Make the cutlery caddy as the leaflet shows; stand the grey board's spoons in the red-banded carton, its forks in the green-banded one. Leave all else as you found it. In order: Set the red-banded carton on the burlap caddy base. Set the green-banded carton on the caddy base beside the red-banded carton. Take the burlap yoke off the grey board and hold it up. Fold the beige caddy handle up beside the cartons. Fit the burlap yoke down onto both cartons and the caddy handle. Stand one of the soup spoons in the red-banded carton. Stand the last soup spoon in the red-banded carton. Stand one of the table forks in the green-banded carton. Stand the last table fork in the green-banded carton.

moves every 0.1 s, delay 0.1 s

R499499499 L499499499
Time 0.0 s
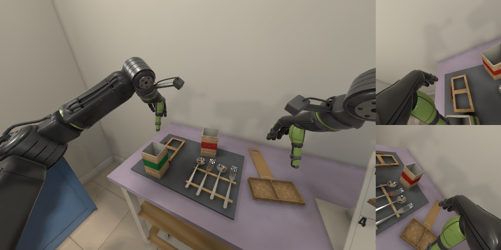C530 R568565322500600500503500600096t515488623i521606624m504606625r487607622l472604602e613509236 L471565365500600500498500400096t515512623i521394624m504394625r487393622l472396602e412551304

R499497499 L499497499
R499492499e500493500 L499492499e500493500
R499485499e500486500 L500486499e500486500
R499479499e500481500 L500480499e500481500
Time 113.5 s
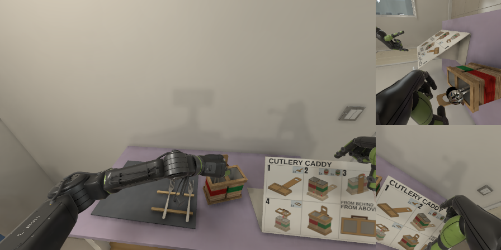C530 R619577314500600501521499598068t515490624i515602625m506543574r490541566l479540559e632562223 L525605341521563575403502526023t516480607i517427607m506457574r490460566l478461560e419590302

L477501506482499504500t500498500
L475507508482499503500
L475513509482499503500t500501499i500502499
L475517511482498504500t500499499i500504499m500500499r500499498l501500499
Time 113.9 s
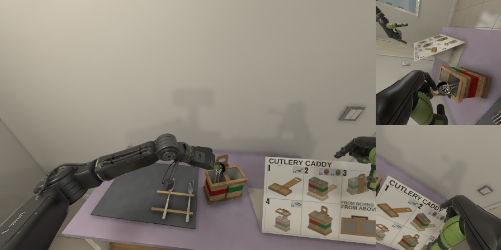C530 R619577314500600501521499598068t515490624i515602625m506543574r490541566l479540559e632562223 L514607344516582555403504523019t516477607i517430608m506457574r490460566l478461560e414582303

L477522511482498504500t500499500i500499500m500500501r500499500l501500500
L478526510483498504500i500498500m500500501
L480530509483498504500r500500501
L483532509482498504500
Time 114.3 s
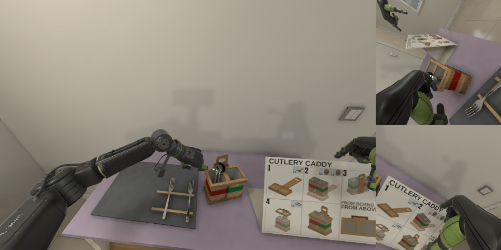C530 R620577314500600501521499598068t515490624i515602625m506543574r490541566l479540559e632562223 L504618348510594531402504519018t516476606i517430607m506457574r490459566l479461560e413583302

L487534507482498504500
L491535505483497504500
L495536503484497504500e522508504
L498535502484497504500e527507505
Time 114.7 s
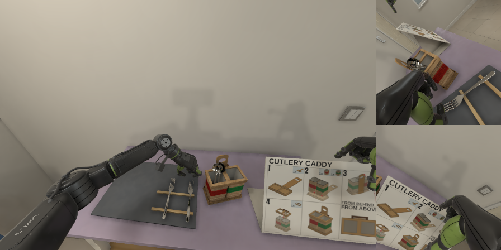C530 R620577314500600501521499598068t515490624i515602625m506543574r490541566l479540559e632562223 L499635350504600504401503514018t516476606i517430607m506457575r490459566l479461560e419588302

L502532500485498503500e530508504
L505528497488498503500
L504519497492498503500
L503511498495499501500
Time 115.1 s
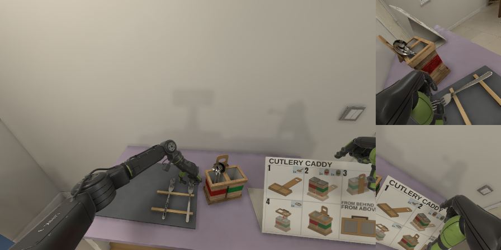C530 R619577313500600501521499598068t515490624i515602625m506543574r490541566l479540559e632562223 L500648349499599483401501511018t516476606i517430607m506457575r490459566l479461560e431591304

L501506498497499500500
hold
hold
hold
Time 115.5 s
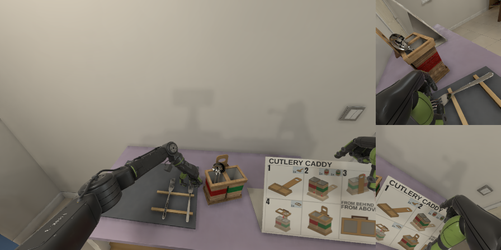C530 R619577313500600501521499598068t515490624i515602625m506543574r490541566l479540559e632562223 L501651349499598479400501510018t516476606i517430607m506457575r490459566l479461560e435592304

hold
L500504500
L500509500501501501500
L501513500
L500515500
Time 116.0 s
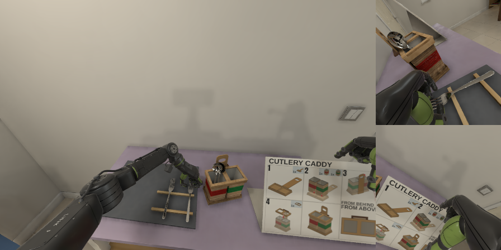C530 R619577313500600501521499598068t515490624i515602625m506543574r490541566l479540559e632562223 L501653349498598480401500510018t516476606i517430607m506457575r490459566l479461560e437593304

L500512499
L499507499
L499503499
hold
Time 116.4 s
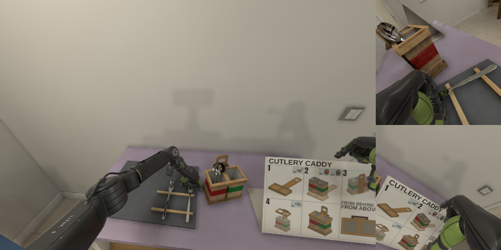C530 R619577313500600501521499598068t515490624i515602625m506543574r490541566l479540559e632562223 L501659349497598480401500511018t516476606i517430607m506457575r490459566l479461560e440595303

hold
Lt501495500i500505500
hold
hold
Li500505500
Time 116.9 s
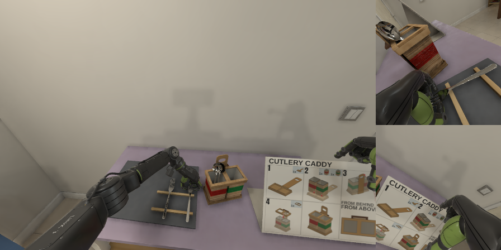C530 R619577314500600501521499598068t515490624i515602625m506543574r490541566l479540559e632562223 L501659349497598480401499510013t517473606i517433607m506457575r490459566l479461560e440595304

hold
Lt500501500i500502500
Lt500499499i501502499m500500499r500500499l500500499
Lt500498499i501503498m500500497r500500497l500500498
Lt500496499i500504499l500500497
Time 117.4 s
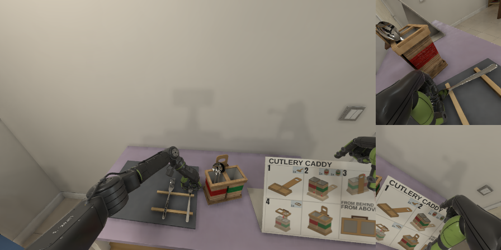C530 R619577314500600501521499598068t515490624i515602625m506543574r490541566l479540559e632562223 L502659349497598480401499510011t517472606i518436608m506457574r490459566l479461559e440595303

Li500504499m500500497r500500497
Lm500500497l500500498
Lr500499498
hold
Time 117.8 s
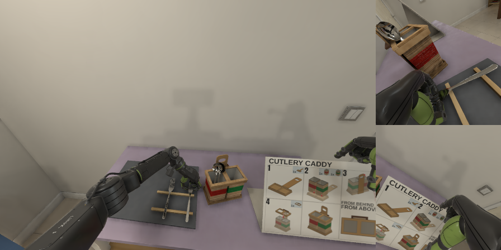C530 R619577314500600501521499598068t515490624i515602625m506543574r490541566l479540559e632562223 L502659349497598480401499510009t517471606i518436608m506457570r490460562l479460556e440595304

L499499499
L499494498502500500500
L499486498504500499500
L497473498508500499500
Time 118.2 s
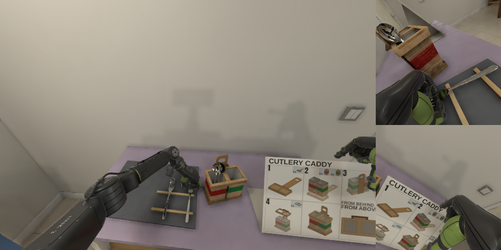C530 R619577313500600501521499598068t515490624i515602625m506543574r490541566l479540559e632562223 L501657349497598482401499511009t517471606i518436608m506457569r490459561l479460556e439595303

L495460497511501498500e466486501
L493453496514501498500
L493450496516501498500
L499451495517502497500
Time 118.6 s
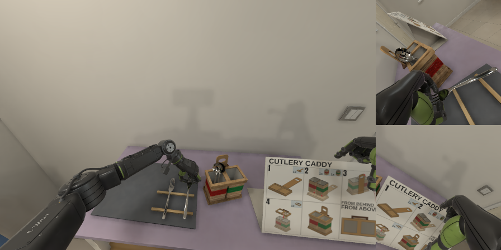C530 R619577313500600501521499598068t515490624i515602625m506543574r490541566l479540559e632562223 L500640349499600501401499511009t517471606i518436608m506457569r490459561l479460556e424590303

L505452495517503497500
L511453495517502497500
L516456495517501497500e495480504
L521458495517501497500
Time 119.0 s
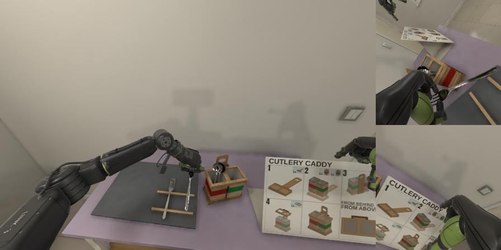C530 R620577314500600501521499598068t515490624i515602625m506543574r490541566l479540559e632562223 L504619348504596527401500514009t517471606i518436608m506457569r490459561l479460556e415583303

L526460496517502497500
L531462497517502497500
L534465498517501497500
L538468500517500497500
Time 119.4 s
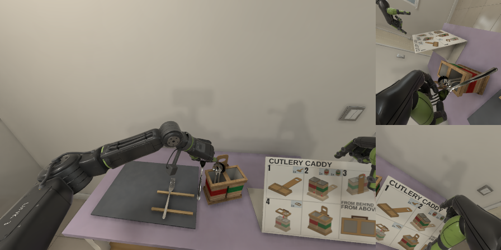C530 R620577314500600501521499598068t515490624i515602625m506543574r490541566l479540559e632562223 L516602348509586551401500517009t517471606i518436608m506457569r490459561l479460556e418575306

L540472501518500497500
L541475503518501497500
L542478505518501496500
L542483507517500496500
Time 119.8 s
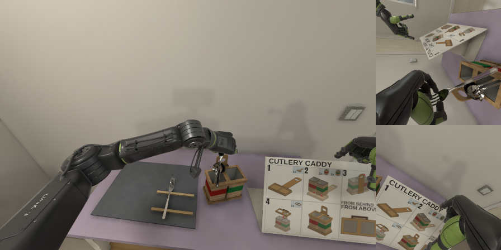C530 R619577314500600501521499598068t515490624i515602625m506543574r490541566l479540559e632562223 L535589351512569572402500517009t517471606i518436608m506457569r490459561l479460556e431571310

L540487509516500497500
L534492509514500498500
L526495508512499498500
L516498507508499498500
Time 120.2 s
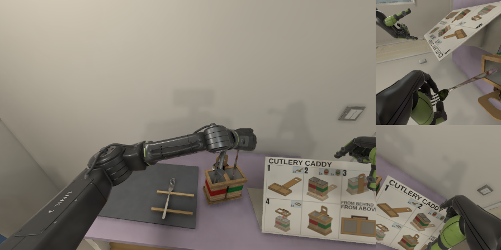C530 R619577314500600501521499598068t515490624i515602625m506543574r490541566l479540559e632562223 L552584355514551585401499517009t517471607i518436608m506457569r490459561l479460556e446571311

L508499504505500499500
L502500501
hold
L499499499
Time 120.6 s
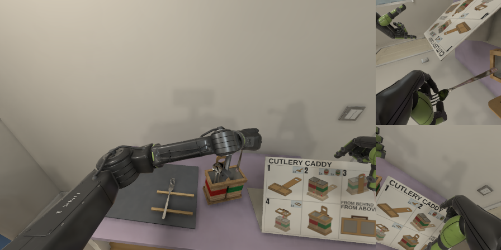C530 R619577314500600501521499598068t515490624i515602625m506543574r490541566l479540559e632562223 L555584357514545588401499516009t517471607i518436608m506457569r490459561l479460556e451572310

hold
L499499499
L498502499499502499500
L498506499499503498500
L498517499499504497500
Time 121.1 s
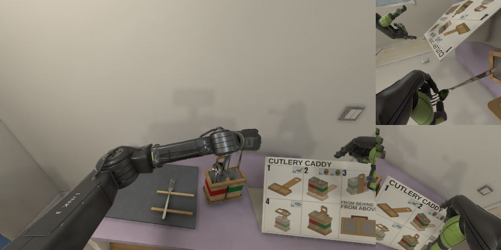C530 R619577314500600501521499598068t515490624i515602625m506543574r490541566l479540559e632562223 L555585357516546587402500518009t517471607i518436608m506457569r490459561l479460556e451573310

L498530498499504497500
L497540497
L498544496
L498543495
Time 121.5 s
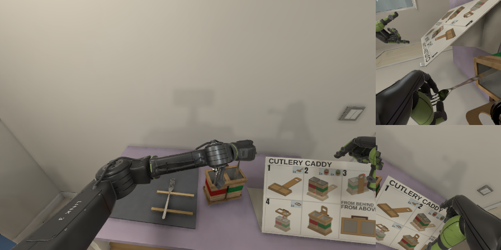C530 R619577314500600501521499598068t515490624i515602625m506543574r490541566l479540559e632562223 L555600357521546586403503522009t517471607i518436608m506457569r490459561l479460556e448582308

L498538496500500500500
L498531497e501516493
L499523497
L499515498
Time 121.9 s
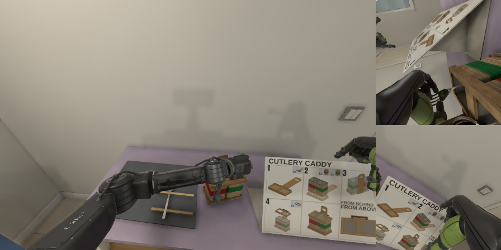C530 R619577314500600501521499598068t515490624i515602625m506543574r490541566l479540559e632562223 L555616356521546586403503522009t517471607i518436608m506457569r490459561l479460556e448593305

L499510498
L499503498
hold
hold
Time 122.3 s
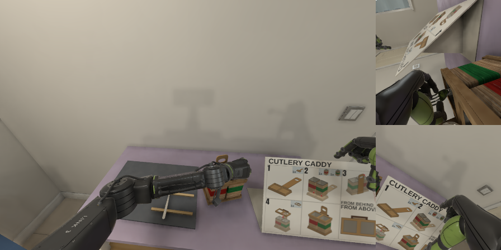C530 R619577314500600501521499598068t515490624i515602625m506543574r490541566l479540559e632562223 L555620355521546586403503522009t517471607i518436608m506457569r490459561l479460556e448596303

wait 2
Lt501498499i501503498
Lt500499500i500501500
Lt500501500i500499500
Lt499503500i499497500
L499499499t499506500i499494500
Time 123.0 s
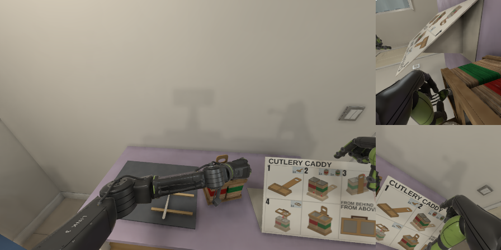C530 R619577314500600501521499598068t515490624i515602625m506543574r490541566l479540559e632562223 L555620355521546586403503522010t518471607i518436608m506457569r490459561l479460556e448596303

Lt499504500m500500502r500500502l500500502
Lt500502500m500500504r500501503
Lm500500504r500501503l500501502
L499498498r500500502l500500502
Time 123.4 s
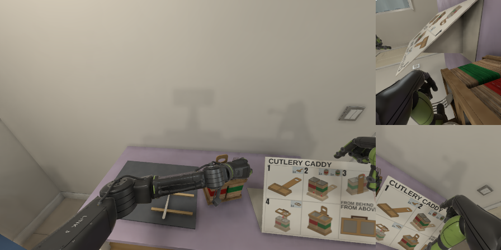C530 R619577314500600501521499598068t515490624i515602625m506543574r490541566l479540559e632562223 L555620355521546586403503522017t517476607i517430608m506457571r490459563l478461557e448596303

L498494494r500500502
L496487490m500500501
L494473487498500500500
L491462486496499501500
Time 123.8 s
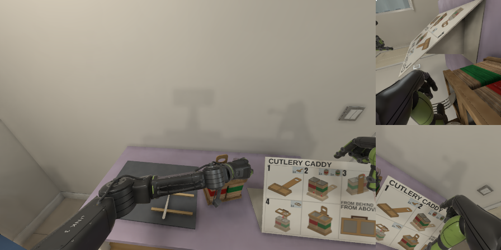C530 R619577314500600501521499598068t515490624i515602625m506543574r490541566l479540559e632562223 L555618353521546586403503522018t517476607i517430608m506457574r490460566l478461559e447595303

L480463490491498502500
L469472495485497503500
L459483501482496504500
L454493504481497504500
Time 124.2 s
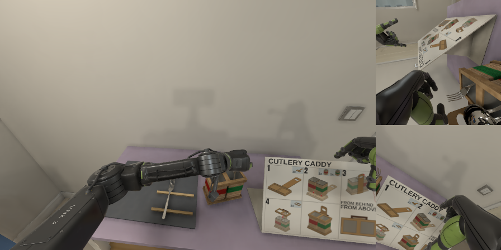C530 R619577314500600501521499598068t515490624i515602625m506543574r490541566l479540559e632562223 L546604349518558580402504519018t517476607i517430608m506457574r490460566l478461559e440584308

L450501507480498503500
L449508509481498503500
L449515510481498503500
L451520509481498503500
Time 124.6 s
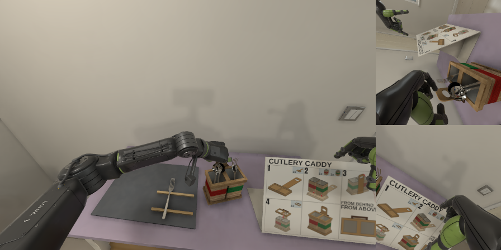C530 R619577314500600501521499598068t515490624i515602625m506543574r490541566l479540559e632562223 L526605351512579561401503514018t517476607i517430608m506457574r490460566l478461559e425578307

L452524508481499503500
L454527507481499503500
L456531506481499503500
L459533505481499503500
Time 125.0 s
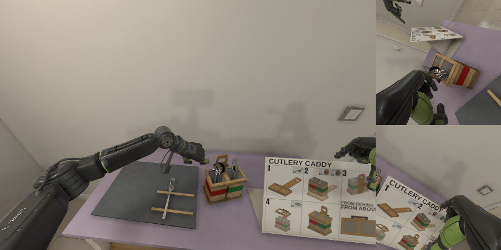C530 R619577314500600501521499598068t515490624i515602625m506543574r490541566l479540559e632562223 L505616354507593536401503511018t517476607i517430608m506457574r490460566l478461559e414580303

L462535504481500503500
L465537502481500503500
L468539499482500503500
L472539498483500503500
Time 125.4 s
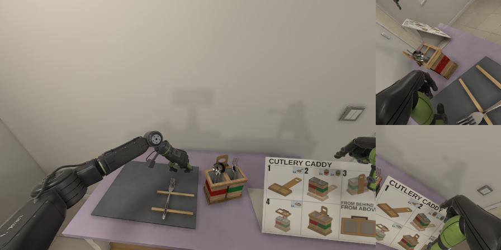C530 R620577314500600501521499598068t515490624i515602625m506543574r490541566l479540559e633562223 L488632355503600507401502510018t517476607i517430608m506457574r490460566l478461559e413585301

L479535497485500503500
L484528496488500503500
L489519497492500502500
L494511497495500501500
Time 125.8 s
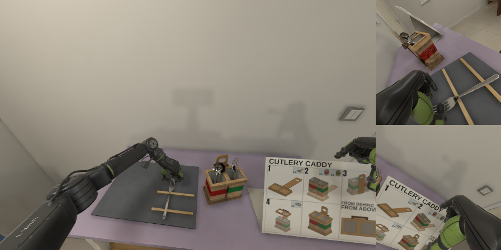C530 R620577313500600501521499598068t515490624i515602625m506543574r490541566l479540559e633562223 L478648353499599484401501510018t517476607i517430608m506457574r490460566l478461559e420590301

L497504498
hold
hold
L499499499
L499500499
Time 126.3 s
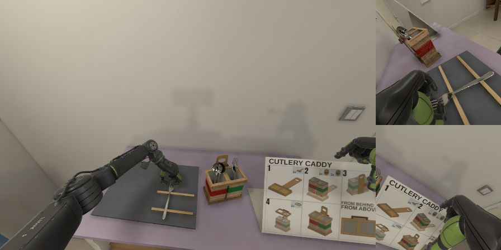C530 R620577313500600501521499598068t515490624i515602625m506543574r490541566l479540559e632562223 L476651352498598480401500510018t517476607i517430608m506457574r490460566l478461559e422591302

L499504499
L500509499e504500501
L500513499501500500500
L500514499
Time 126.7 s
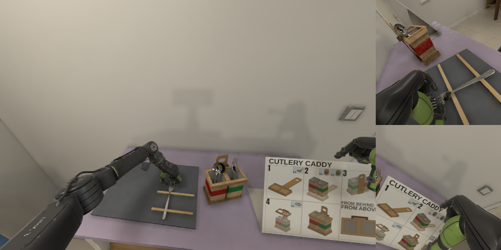C530 R620577313500600501521499598068t515490624i515602625m506543574r490541566l479540559e632562223 L476654352498598480400500510018t517476607i517430608m506457574r490460566l478461559e423592302

L500513498
L500508499
L499503499
hold
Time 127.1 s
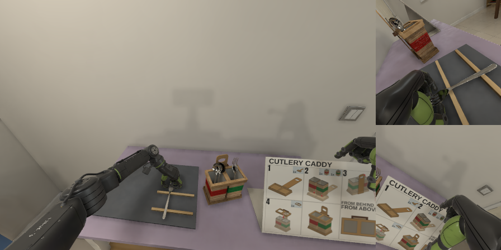C530 R620577313500600501521499598068t515490624i515602625m506543574r490541566l479540559e632562223 L477659352498598480400500510018t517476607i517430608m506457574r490460566l478461559e425594302

Lt500495500i501505500
hold
Li500505500
Li500505500
Lt500498500i500505500
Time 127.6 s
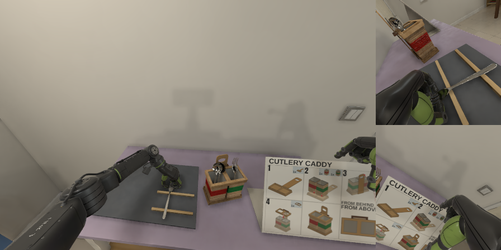C530 R620577314500600501521499598068t515490624i515602625m506543574r490541566l479540559e632562223 L477659352498598480400500510012t517473606i518435608m506457574r490460566l478461559e425594302

Lt500501500i500501500
Lt500498499i501503498m500500499r500500499
Li501503498m500500497r500500498l501500498
Lt500496499i501505498r500500497
Lm500500497r500500497l500500497
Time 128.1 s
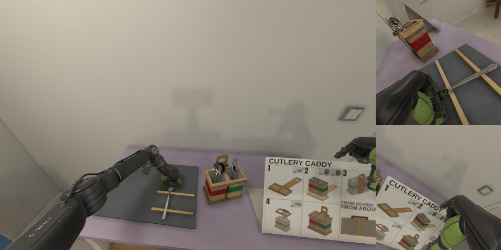C530 R620577314500600501521499598068t515490624i515602625m506543574r490541566l479540559e632562223 L477659352498598480400500510010t518471606i518437608m506457572r490460565l479461558e425594302

Lm500500498
Lm500500498r500499498
hold
L499499499
L499494498502500500500
L499486498504500500500
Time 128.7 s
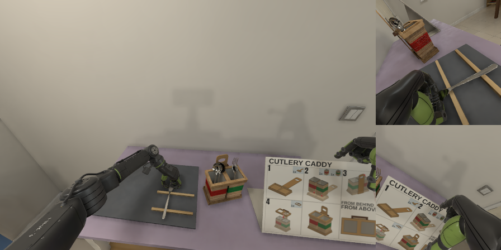C530 R620577314500600501521499598068t515490624i515602625m506543574r490541566l479540559e632562223 L477659352498598480400500510009t518471607i518437608m506457569r490459561l478461556e425594302

L502472498508500499500
L507461499512500499500
L514455499515499498500
L522454499517499498500e482482499
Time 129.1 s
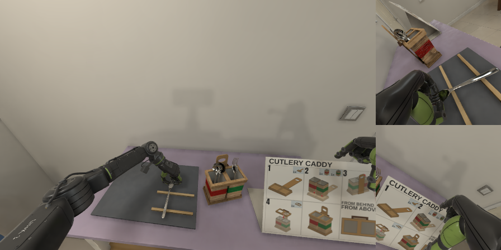C530 R620577313500600501521499598068t515490624i515602625m506543574r490541566l479540559e633562223 L478648352498600492401499510009t517471607i518437608m506457569r490459561l478461556e415590300

L526455498518499498500
L529456496517499498500
L529458494516499498500
L531458493517499498500
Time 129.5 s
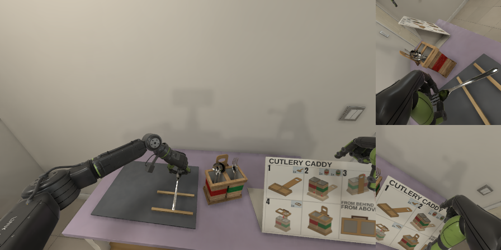C530 R620577314500600501521499598068t515490624i515602625m506543574r490541566l479540559e632562223 L490629353501598519400499508009t517471607i518437608m506457569r490459561l478461556e409583300

L531460493517499499500
L533462492517500499500
L535463492517500498500l501499499
L536464492517499498500m500499499r500500499
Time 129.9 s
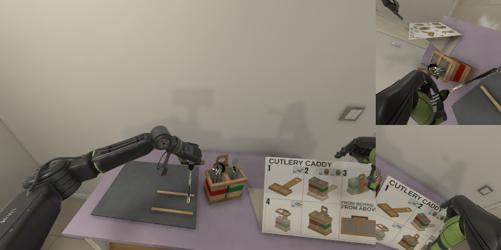C530 R620577314500600501521499598068t515490624i515602625m506543574r490541566l479540559e633562223 L504611351502590543400499507009t517471607i518437608m506457569r490459561l478461556e412576303

L537467493517499498500
L539469494517500499500t500497497m500500499l500500499e530487511
L541471497517500499500t501496497i501506498m500500498r499499498e537486511
L543473500518500498500t500495497m500500497l500499498
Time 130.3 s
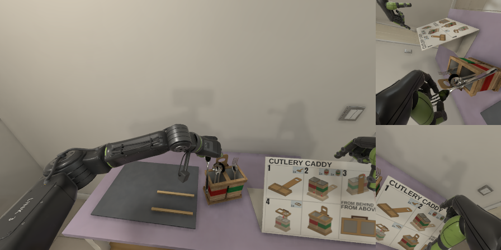C530 R619577314500600501521499598068t515490624i515602625m506543574r490541566l479540559e632562223 L522596350503576565400499506009t518471607i518437608m506456568r490459560l479460555e423571308

L543479503518499498500
L541484507517499498500i501507497r500500498
L535489510515500499500
L526494512512500499500r500500499
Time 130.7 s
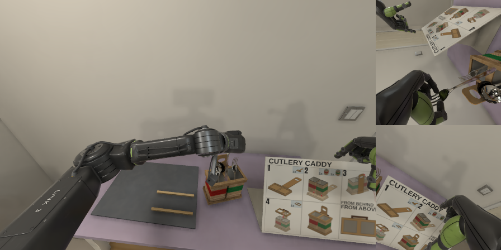C530 R619577314500600501521499598068t515490624i515602625m506543574r490541566l479540559e632562223 L541586352504557582400500505009t518471607i518437609m506456565r490458558l478459553e441568311

L517497510508500499500
L509499506505500499500t500494496i502508496
hold
Lm500499499r500499499l500500499
